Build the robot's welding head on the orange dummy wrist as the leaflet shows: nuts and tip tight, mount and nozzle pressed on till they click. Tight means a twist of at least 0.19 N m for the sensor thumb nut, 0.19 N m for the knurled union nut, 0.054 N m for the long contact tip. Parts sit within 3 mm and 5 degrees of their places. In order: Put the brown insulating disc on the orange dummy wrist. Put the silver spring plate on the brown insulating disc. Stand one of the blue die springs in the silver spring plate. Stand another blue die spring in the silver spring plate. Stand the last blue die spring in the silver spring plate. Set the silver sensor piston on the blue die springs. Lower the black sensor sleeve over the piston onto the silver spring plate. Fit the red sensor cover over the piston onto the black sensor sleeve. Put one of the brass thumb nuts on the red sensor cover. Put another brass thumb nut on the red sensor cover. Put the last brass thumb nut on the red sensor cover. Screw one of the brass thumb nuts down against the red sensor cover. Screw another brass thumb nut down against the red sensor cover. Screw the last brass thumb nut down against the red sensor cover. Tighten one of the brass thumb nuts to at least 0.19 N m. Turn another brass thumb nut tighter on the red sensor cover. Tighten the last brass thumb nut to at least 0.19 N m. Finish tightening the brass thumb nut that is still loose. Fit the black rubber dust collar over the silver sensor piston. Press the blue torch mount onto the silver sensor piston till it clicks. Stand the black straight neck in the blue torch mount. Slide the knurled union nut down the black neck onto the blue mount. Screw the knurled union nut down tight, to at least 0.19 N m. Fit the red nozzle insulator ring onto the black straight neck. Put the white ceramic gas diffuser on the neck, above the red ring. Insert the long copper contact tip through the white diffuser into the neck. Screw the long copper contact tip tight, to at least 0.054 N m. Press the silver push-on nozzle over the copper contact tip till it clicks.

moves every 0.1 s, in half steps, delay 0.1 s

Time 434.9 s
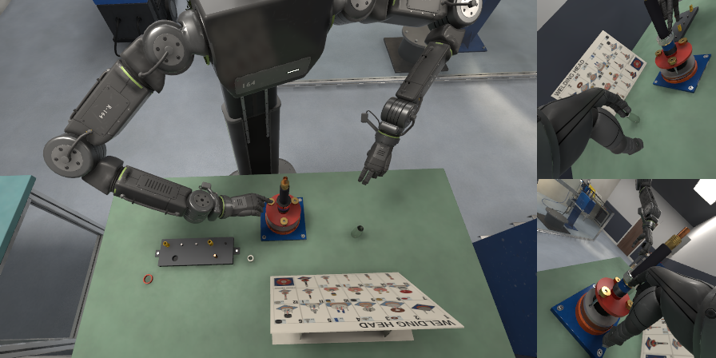C563 R486695326533594508591466523060t513490603i513588604m505536563r492534555l482533550e391623332 L570684350500600500540500592046t513490605i520431606m506431606r491466555l482467550e618607427

R471444485t500500501i499501499 L412488460511496528500
R458436470499504498500 L385484446514494535500
R444448445500508497500 L364482438515494542500
R434466427500512494500i500502499 L355480433518494545500
R439482426500514494500 L352480433518494548500
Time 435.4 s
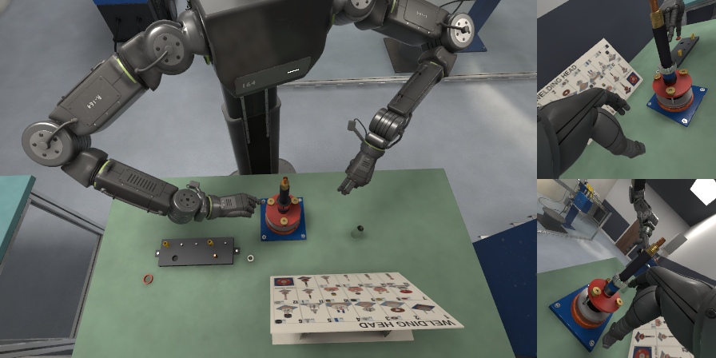C563 R479685320534594507591465521059t513490603i512586605m505536563r492534555l482533550e385615333 L550681341479597508537500593057t513496605i520426606m506426606r491466555l482467550e616617416

R449488438500512494500 L350482434518494548500e449576396
R469494461 L353488437515494545500
L359498444513494542500
L383518466508494530500
L416536488504496517500
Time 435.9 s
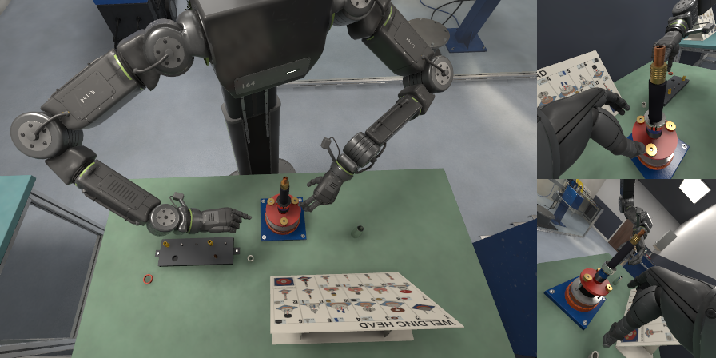C563 R471683310537593506592463515058t513490603i512585605m505536563r492534555l482533550e383611336 L521679328450585518533500594058t513496605i520425606m506426606r491466555l482467550e606633396

R500498503t500499500 L452534502
hold
hold
hold
hold
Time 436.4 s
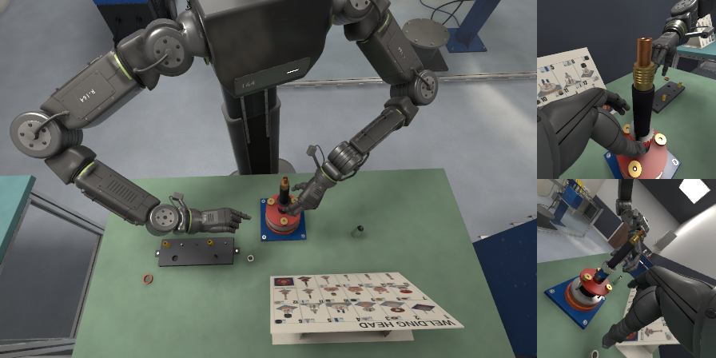C563 R471683310537593506592463515059t513489603i512585605m505536563r492534555l482533550e382611336 L512684328446582519532500595058t513496605i520425606m506426606r491466555l482467550e599640393

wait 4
R503498503 L503500503
hold
hold
hold
L490514506500500503500
L478530511
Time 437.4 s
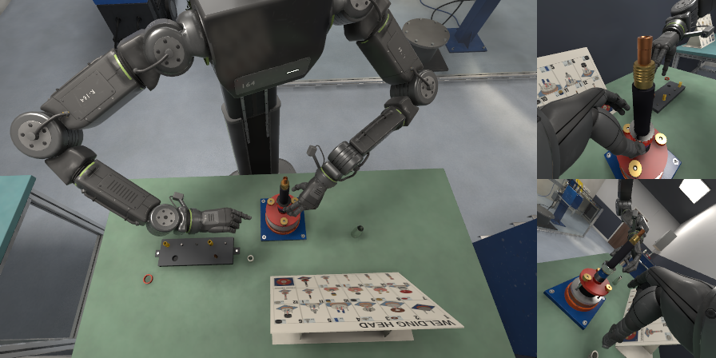C563 R471683310537593506592463515059t513489603i512585605m505536563r492534555l482533550e383611336 L512684328446582518532500595058t513496605i520425606m506426606r491466555l482467550e599641393

L472540514
L474538512500498500500t500497500i500501500m500503500
L482526510t500495500i500503500m500505500
L490514506
Lt500496500i500503500m500506500
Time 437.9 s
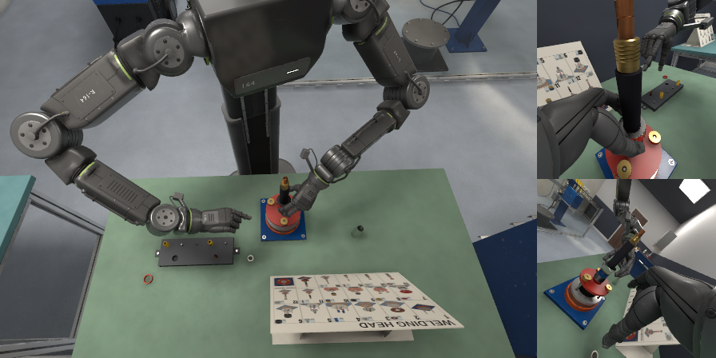C563 R471683310537593506592463515059t513489603i512585605m505536563r492534555l482533550e383611336 L508690329445581518532500595054t513493605i520427606m506428606r491466555l482467550e595645394

Lt500496500i500503500m500506500
Lt500496500i500504500m500506500
Lt500496500m500501500
Lt500501500i500504500m500500499
Li500505500
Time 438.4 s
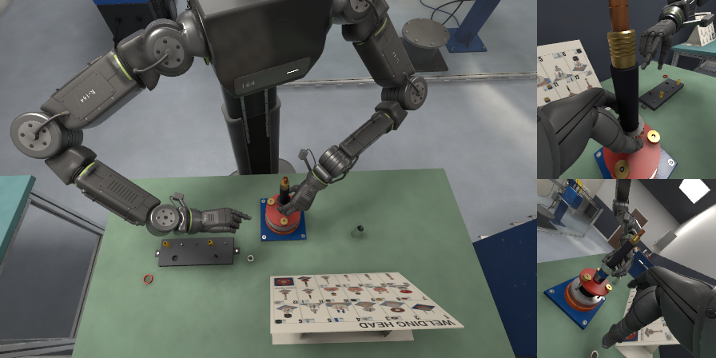C563 R471683310537593506592463515059t513489603i512585605m505536563r492534555l482533550e383611336 L507691330445582518531500595044t513489605i520432606m506433606r491466555l482467550e594645394

Li500505500
hold
Lt500488499i499506499m499506499r500500499l501500499
Lt501475495i499512497m499512497r500500497l501500498
Lt503467490i498517495m499516495
L503500503500502500500l501500498
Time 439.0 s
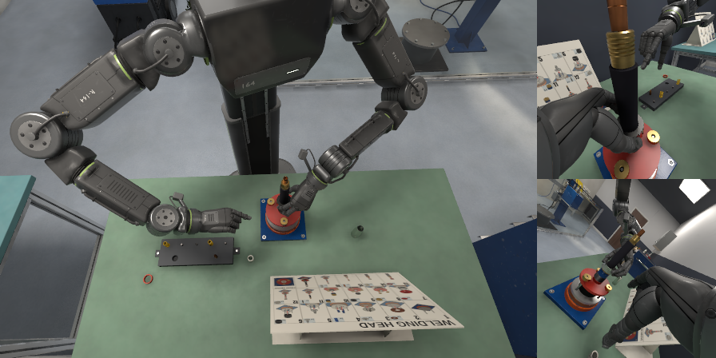C563 R471683310537593506592463515059t513489603i512585605m505536563r492534555l482533550e383611336 L507691330445582518531500595039t512487604i520436605m505435605r491466554l482467549e594645394

L501500502500514500500t503467490i498518496m500517495r500500498l501500498
L500498500500528500500t503468490r500500498
L500500500500546500500r500500498l500500498
L500500497500558500500
L500498497498558501500t501468490r500500498l500500498
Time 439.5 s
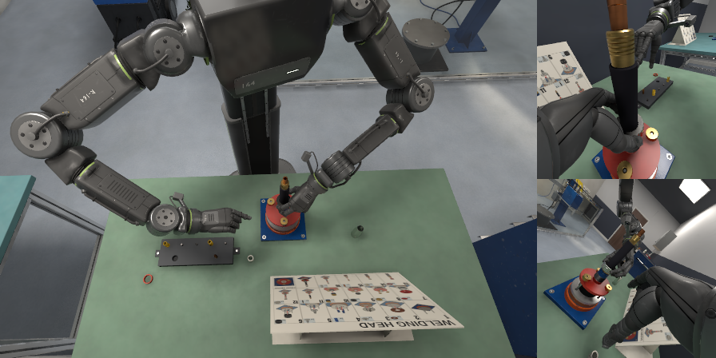C563 R471683310537593506592463515059t513489603i512585605m505536563r492534555l482533550e383611336 L507691330449582527546500589038t515486605i519436605m505435605r492467551l482467546e596642389

L500496500498550501500
L500496503500534500500t496467489m500515496r500499498l500499498
L501496504500520500500
Lt493467489m501513497
hold
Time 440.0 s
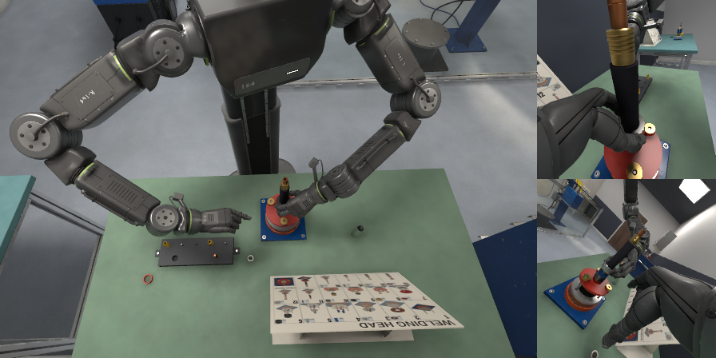C563 R471683310537593506592463515059t513489603i512585605m505536563r492534555l482533550e382611336 L507691329457582538567501574037t519487605i519436605m504437604r492466548l482466543e595637379

R501498504 Lt491467489r500499499l500499499
hold
Lt497475494i500514497m501510498
Lt497491499i500505500m500504500l500500501
Lt500501500i500499500m500499500r500501501l500501501
Lt500501500i500499500
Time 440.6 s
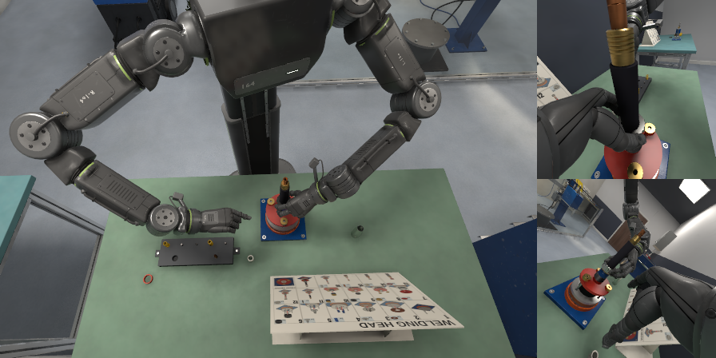C563 R471683310537593506592463515059t513489603i512585605m505536563r492534555l482533550e382611336 L507691329457582538567501574039t519487605i519435606m504436604r492465547l482465543e595637379

Lt500502500i500499500m500499500
Lt500502500i500499500m500499500
Lt499506499i500495500m501495500r500500501l501500501
Lt496509499i501489499m501488500r500500503
Lt495507500i501492500m502489501r500501503l501501504
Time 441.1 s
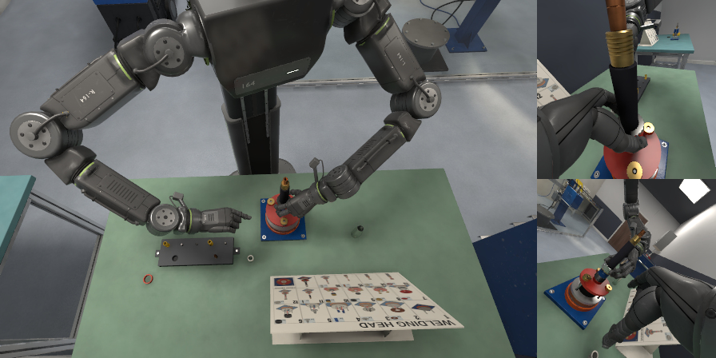C563 R471683310537593506592463515059t513489603i512585605m505536563r492534555l482533550e382611336 L507691329458582539568501573049t519492605i519430606m504431604r492466549l482466544e595637379

Lt495503500i501497500m501495501r500500505l500501504
Lm500502500l500501502
Lt498499500m500503500l500500501
Lr500500502l500500501
hold
Ll500500501
Ll500500502
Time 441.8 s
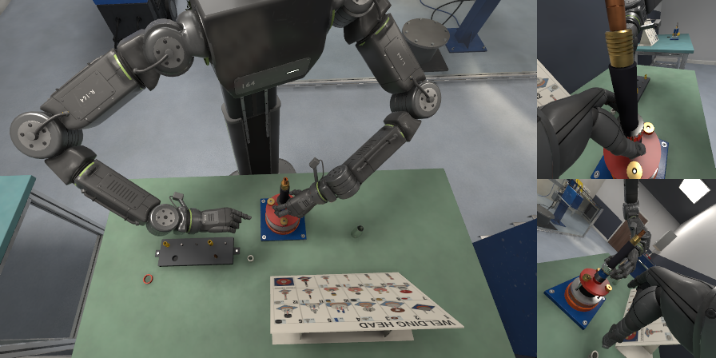C563 R471683310537593506592463515059t513489603i512585605m505536563r492534555l482533550e382611336 L507691329458582539568501573059t513496604i520425605m505425605r492466555l482467549e594637379

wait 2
Ri501504499m500500503
Ri504504499m499504519
Ri506504499m499524536
Ri504502500m501544537
Ri502501500m503543523
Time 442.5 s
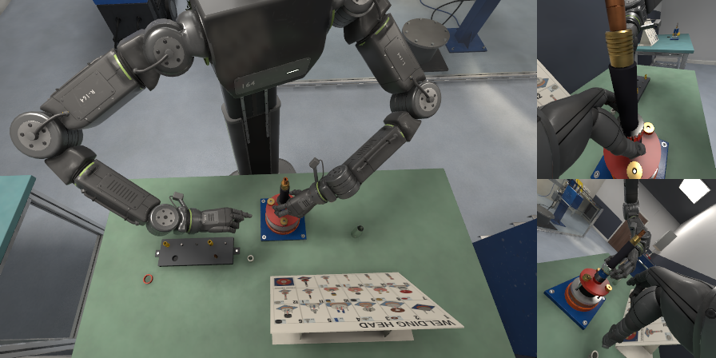C563 R471683310537593506592463515066t513489603i518588605m505548592r492534555l482533550e382611336 L507691329458582539568501573059t513496604i520425605m505425605r492466556l482467550e594637379

Ri502501500m500529506
Rm500516500
Rm499508499
R498500501500502500500t500503501i500498501m500496500 L501496502
R481506493500510503500t500508501i500492501m500488500 L509482495
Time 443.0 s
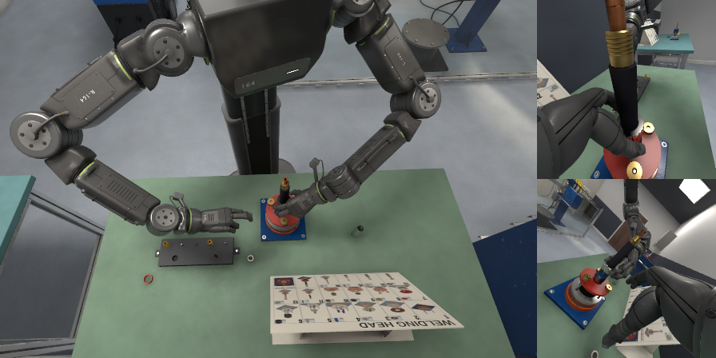C563 R471683310537593506592463515081t513489603i520589604m505589605r492534555l482533550e382611336 L507691329458582539568501573059t513496604i520425605m505425605r492466556l482467550e594637379

R459516483498520507500t500511501i500488501m500488500 L519464486
R430528468499532511500t500512500i500488500m500488500 L539446477497500500500
R407538456499542514500t500511500i500490500m500490500 L556438473494502500500
R388546447500550518500t500510500i500491500m500495500 L589450478483502496500e548456525
R378550442501554520500i500496500m500496500 L618470490472504492500
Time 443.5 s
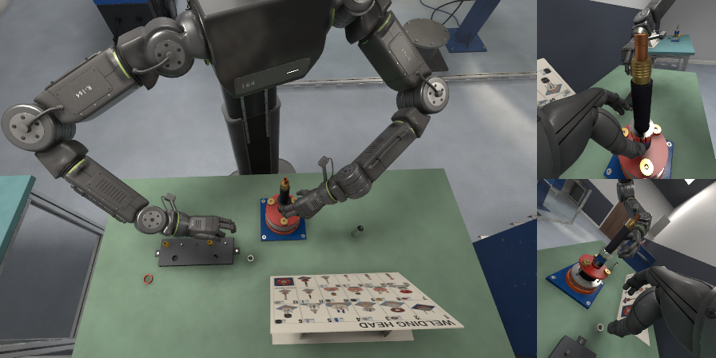C563 R460688305532595500595468498053t513505604i520572606m505570605r492534555l482533550e380607338 L514683326458583537569502573059t513496604i520425605m505425605r492466556l482467550e597634378

R374552440503558521500t500501500i500501500m500499500 L640490503462504490500
R374552440503558521500t500505500i500499500m500496500 L649500516458504491500
R371552440504558520500t500501500m500499500 L649504535455504491500
R370552441506558519500t500504500m500498500 L644506553454504490500
R370552438507558518500t500499500m500501500e497532527 L636508575454504490500
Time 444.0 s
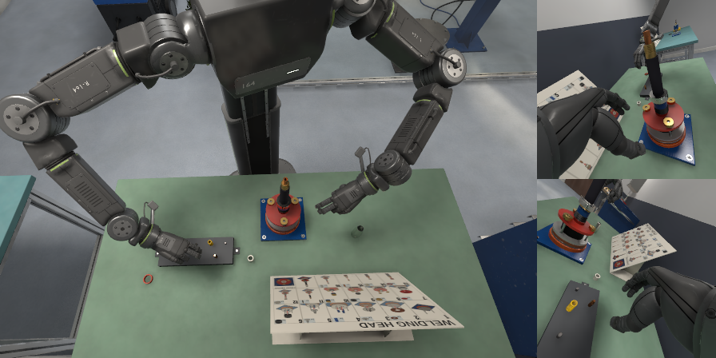C563 R434698292518598493590481461044t513511605i520569606m505567605r492534555l482533550e377605343 L541681326463592515571517569059t513496604i520425605m505425605r492466556l482467550e609627394

R370552438509560519500i500499500e501540520 L627508591454504490500
R368552437510560518500e506544516 L617508605454504492500
R373554438512558516500e514552507 L607508608458504494500
R385560444512554514500e523564499 L588508596465502496500
R403570452510546512500e532572491 L568506576473502497500
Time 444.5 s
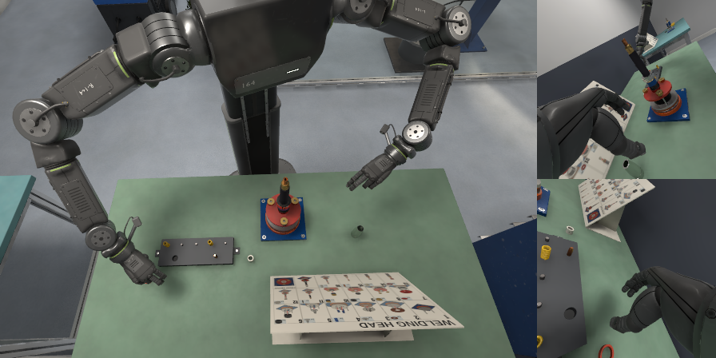C563 R408709280505600496570494429044t513511605i520568606m505568605r492534555l482533550e378612346 L565683343468594487574533559059t513496604i520425605m505425605r492466556l482467550e616617421

R434574467507532508500e539574490 L542506548482502497500
R465570480e539570490
R488550492e530550495
R499528498500502503500
hold
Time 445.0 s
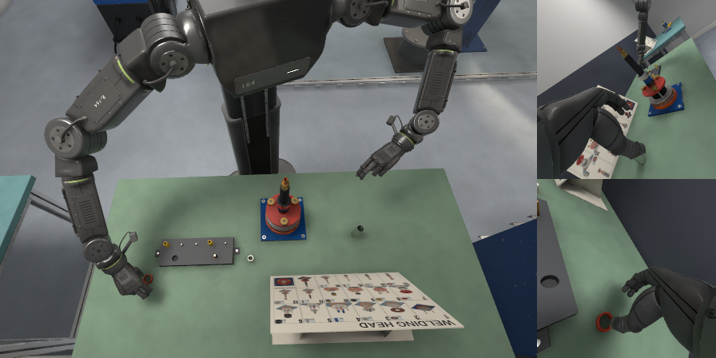C563 R397722274501600500557499418044t513511605i520568606m505568605r492534555l482533550e384626345 L572684350470593477575538555059t513496604i520425605m505425605r492466556l482467550e616611431

hold
hold
hold
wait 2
R491506513500504500500
R483516523500508500500
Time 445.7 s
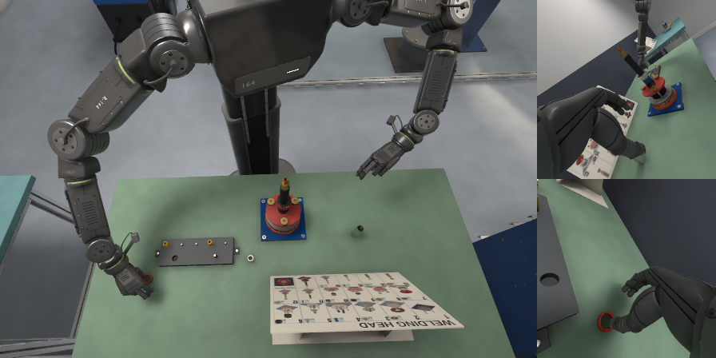C563 R398723274500600500557500417044t513511605i520568606m505568605r492534555l482533550e385627345 L572684351469593478575538555059t513496604i520425605m505425605r492466556l482467550e616611431

R480530528502508499500
R483538523502508499500
R489538515
R494534508
R498524504
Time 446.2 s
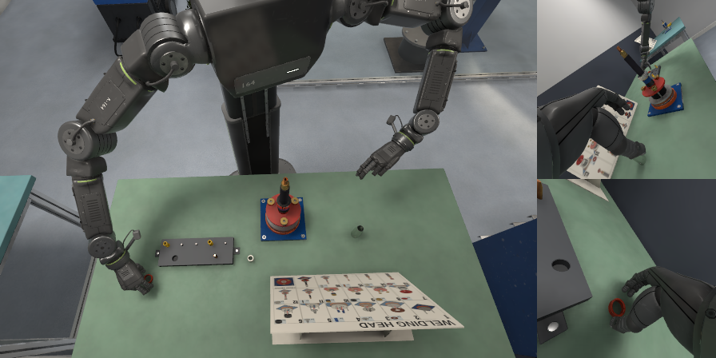C563 R394729278500600500553500415044t513511605i520568606m505568605r492534555l482533550e387632348 L572684351469593477575538555059t513496604i520425605m505425605r492466556l482467550e616611431

hold
R498504501498500501500
Rt500503500i500497500m500497500
Rt500505500i500495500m500495500
Ri500495500m500495500
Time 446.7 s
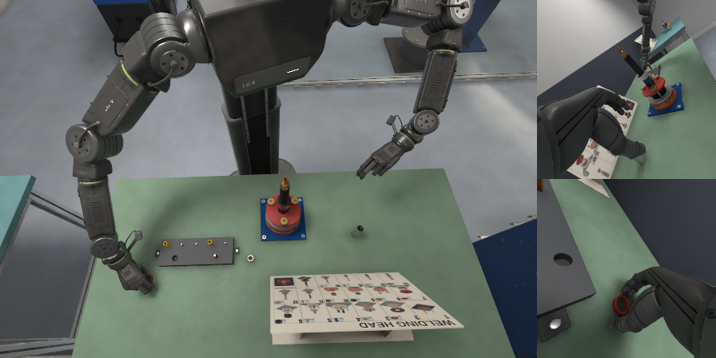C563 R394731278500600500552500415042t513512605i520566606m505567605r492534555l482533550e389635348 L572684351469593477575538555059t513496604i520425605m505425605r492466556l482467550e616611431

Rt500505500i500494500m500495500
Rt500504500i500494500m500495500
Rt500504500i500494500m500495500
Rt500504500i500494500m500495500
Rt500505500i500493500m500495500
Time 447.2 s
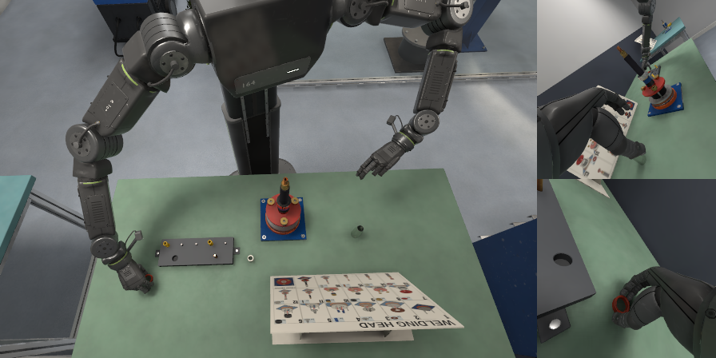C563 R394731278500600500552500415028t513518605i520558606m505559605r492534555l482533550e389635348 L572684351469593477575538555059t513496604i520425605m505425605r492466556l482467550e616611431

Rt499500500i500497500m500495500
Rt500504499i500496499m500499499
Rt501510498i499495498m500498498r500500499l500500499
Rt501515497i499494498m500496498r500500497l500500498
Rt501514497
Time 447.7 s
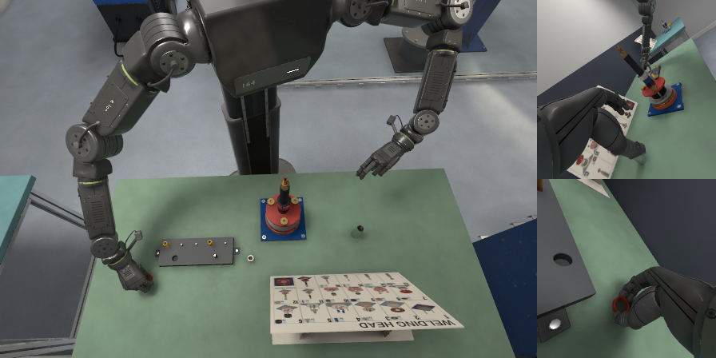C563 R394731278500600500552500415024t513519605i520556606m505557605r492534555l482533549e389635348 L572684351469593477575538555059t513496604i520425605m505425605r492466556l482467550e616611431

Ri499492498m500494498l501500498
Rr500500498l501501498
Rr500500498
Rr500500498l500500498
hold
Rr500500498l500500498
R500496503
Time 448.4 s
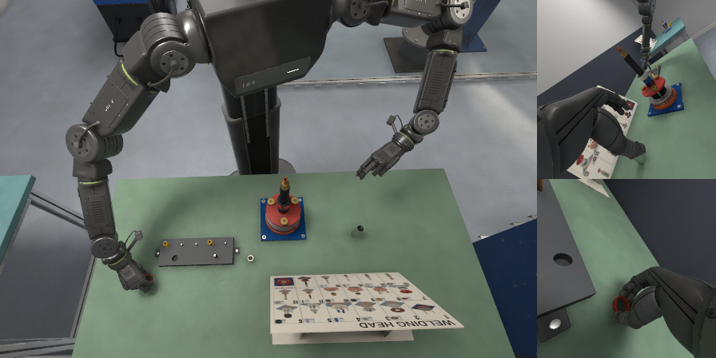C563 R394731278500600500552500415023t513520605i520556606m506557605r492534550l482534545e389635348 L572684351469593477575538555059t513496604i520425605m505425605r492466556l482467550e616611431

R500482503
R500464500t502513497r500501498l500501499
R498446501
R507432502
R540420500500494500500
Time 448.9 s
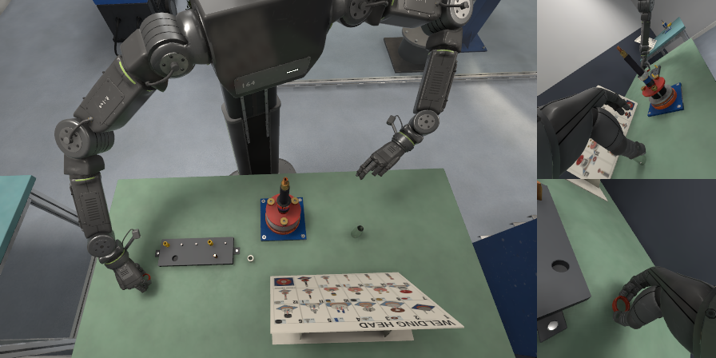C563 R394726278500600500552500415023t513520605i520555606m506557605r492535548l482535543e386630348 L572684351469593478575538555059t513496604i520425605m505425605r492466556l482467550e616611431

R577414497500488500500
R612414498502482499500r499501499l500500499
R629416499502478499500
R633418501500478497500
R633418501500478497500
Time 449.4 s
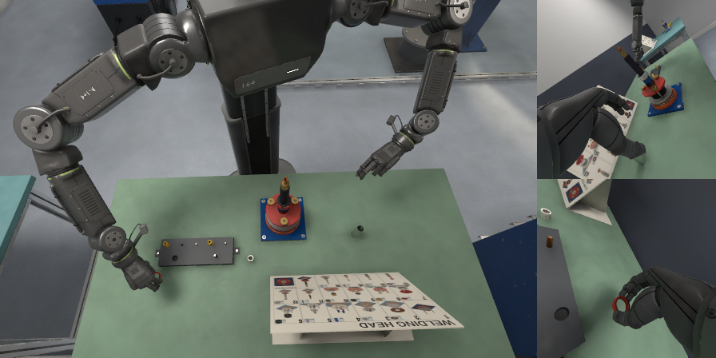C563 R412710277499600500560501420023t513520605i520555606m506556605r491536547l482535543e380613342 L572684351469593478575538555059t513496604i520425605m505425605r492466556l482467550e616611431

R636418501500478497500
R638418500502478499500
R642418499500478500500 L500498503
R642418499500478500500
R640418503499478498500
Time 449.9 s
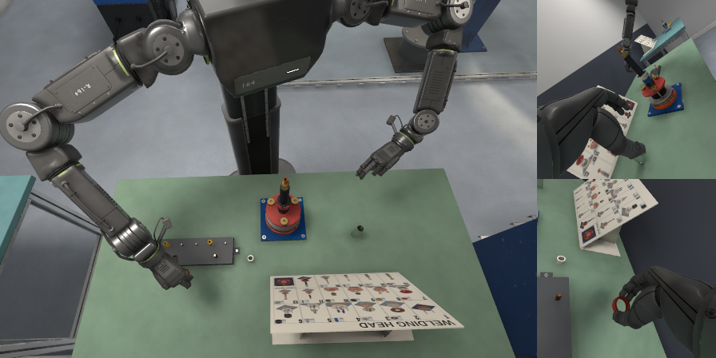C563 R439694277500600501572501430023t513520605i520555606m506556605r491536547l482535542e381606337 L572684351469593478575538555059t513496604i520425605m505425605r492466556l482467550e616611431

R638418507499476498500
R638418516499476498500
R637416524500476500500
R635418534500476500500
R633416541500476500500
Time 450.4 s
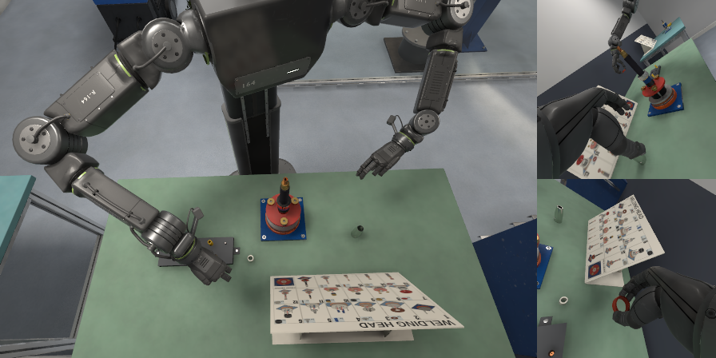C563 R466678279500600501582500443023t513520605i520555606m506556605r491536547l482535542e386611330 L572684351469593477575538555059t513496604i520425605m505425605r492466556l482467550e616610431

R631418548500476500500
R630418552500476500500
R629418555499478498500
R629420558499478498500
R629420558500478500500e601510434
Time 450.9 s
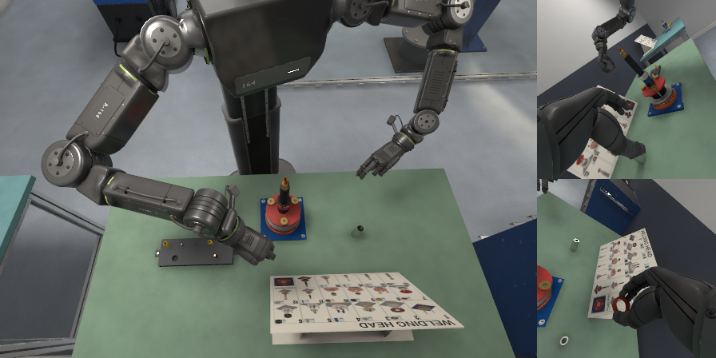C563 R493662288500600500590501456023t513520605i520555606m506556605r491536547l482535542e398618320 L572684351469593478575538555059t513496604i520425605m505425605r492466556l482467550e616610431

R628420559502476499500e611500433
R625420556502476499500e619492436
R621422557502476499500e619482442
R604432550500480500500e607468450
R582446540500484500500e584458459
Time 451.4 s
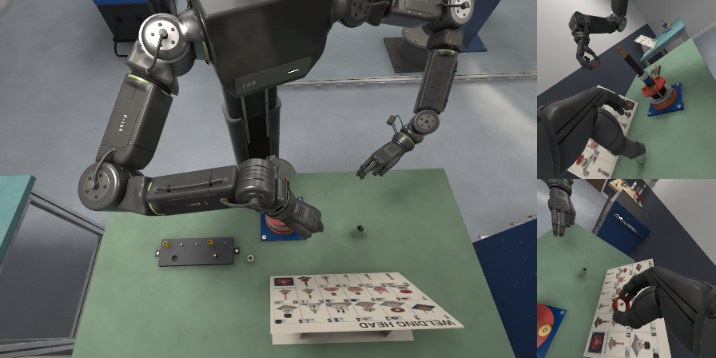C563 R518647298500600501596501471023t513520605i520555606m506556605r491536547l482535542e420619308 L572684351469593478575538555059t513496604i520425605m505425605r492466556l482467550e616610431

R552466526e556462473
Re528478486
hold
hold
hold
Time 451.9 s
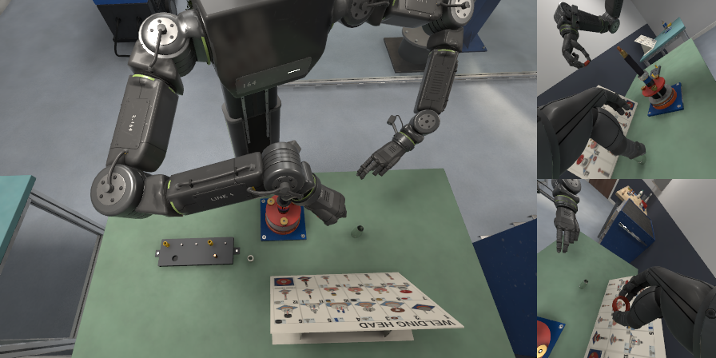C563 R527642302499600501597501476023t513520605i520555606m506556605r491536547l482535542e431613302 L573684351469592477575538555059t513496604i520425605m505425605r492466556l482467550e616610431

R498498501499500498500
hold
hold
hold
B492498500
B479494500
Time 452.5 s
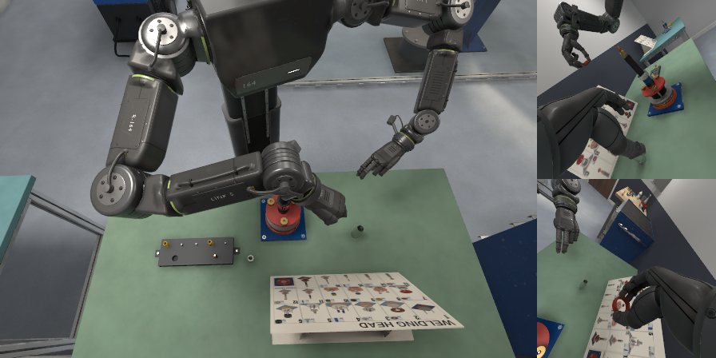C563 R527642302500600501597500476023t513520605i520555606m506556605r491536547l482535542e431613302 L572684351469592478575538555059t513496604i520425605m505425605r492466556l482467550e616610431

B464490501
B454488501
B449487501
B451487501
B459488501
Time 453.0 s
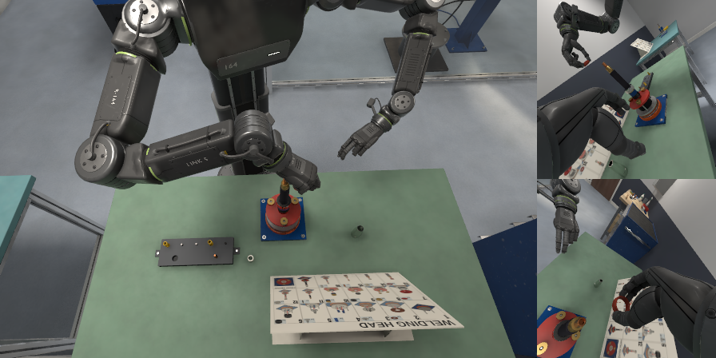C563 R513641322500600500597500477023t513520605i520555606m506556605r491536547l482535542e419613318 L558683371470592477575538555059t513496604i520425605m505425605r492466556l482467550e604610448

B472492500
B487497500
hold
hold
hold
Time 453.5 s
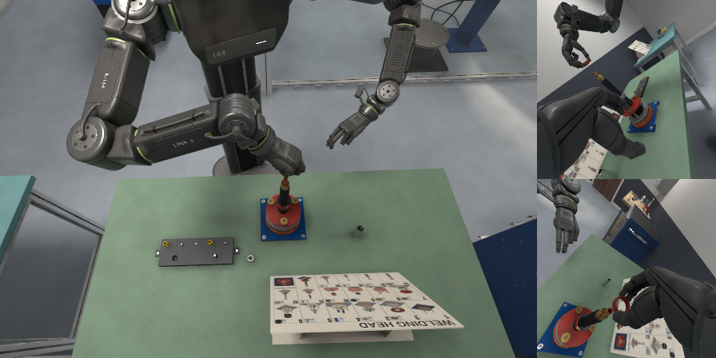C563 R508642329500600501597500477023t513520605i520555606m506556605r491536547l482535542e412613329 L553684378470592477574538555059t513496604i520425605m505425605r492466556l482467550e596611458

Rt502514496i499493498m499495499
hold
hold
hold
hold
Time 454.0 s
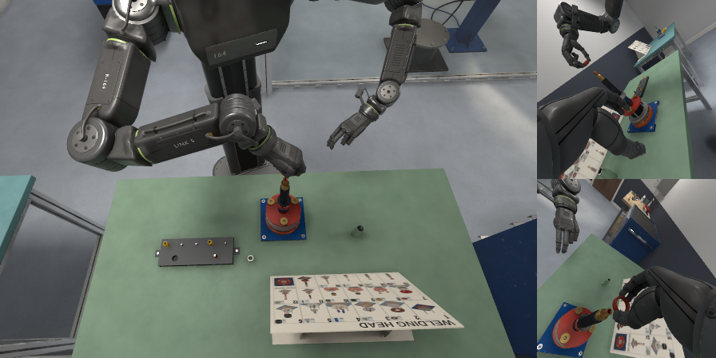C563 R507641330500600500597500477023t514521604i520556606m505557605r491536547l482535542e412613329 L553684378470592477574538555059t513496604i520425605m505425605r492466556l482467550e596610458

hold
hold
hold
hold
hold
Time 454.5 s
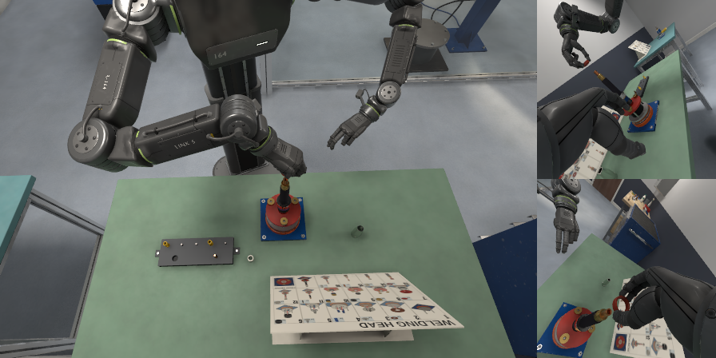C563 R508641330500600501597500477023t514521604i520556606m505557605r491536547l482535542e412613329 L553684378469592477574538555059t513496604i520425605m505425605r492466556l482467550e596610458

R498512501
R498526501t501512497i499492498
R498538501
R497540500
R496530501
